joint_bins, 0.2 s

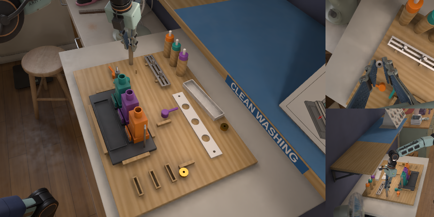R joints -14 47 3 58 1 60 -11, 709 193 115, 24 11 -97, 43 -90 0, 17. Torso joints 307. Base. Camera 250 -398 671, 48 41 -78, 72 -69 8

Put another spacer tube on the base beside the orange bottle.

128 126 128 123 128 135 128 16 128 128 128 128
